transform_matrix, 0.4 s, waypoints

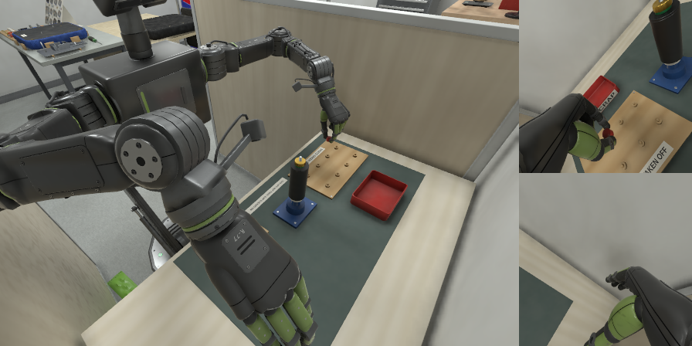R 653 -243 311, 0 0 -100, 100 0 0, 96, tips 15 -12 123, 21 106 124, 4 106 125, -13 107 122, -28 104 102. L 446 349 138, 0 0 -100, -94 33 0, 4, tips 16 -34 124, 15 -62 125, 7 -45 63, -10 -43 56, -22 -42 51. Base. Camera 739 -344 645, -49 55 -68, 77 64 -3
right matrix: 0.000 1.000 -0.003 0.653 1.000 0.000 0.000 -0.243 0.000 -0.003 -1.000 0.311; gripper: 0.096; thumb: 0.015 -0.012 0.123; index: 0.021 0.106 0.124; middle: 0.004 0.106 0.125; ring: -0.013 0.107 0.122; little: -0.028 0.104 0.102
left matrix: -0.333 -0.943 -0.001 0.446 -0.943 0.333 -0.005 0.349 0.005 -0.001 -1.000 0.138; gripper: 0.004; thumb: 0.016 -0.034 0.124; index: 0.015 -0.062 0.125; middle: 0.007 -0.045 0.063; ring: -0.010 -0.043 0.056; little: -0.022 -0.042 0.051
base: 0.000 0.000 0.000

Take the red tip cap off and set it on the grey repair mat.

right matrix: 0.000 1.000 -0.002 0.654 1.000 0.000 0.000 -0.243 0.000 -0.002 -1.000 0.310
left matrix: -0.332 -0.943 -0.001 0.439 -0.943 0.332 -0.002 0.400 0.002 0.000 -1.000 0.077; gripper: 0.000; thumb: 0.016 -0.047 0.120; index: 0.017 -0.048 0.121; ring: -0.010 -0.043 0.055
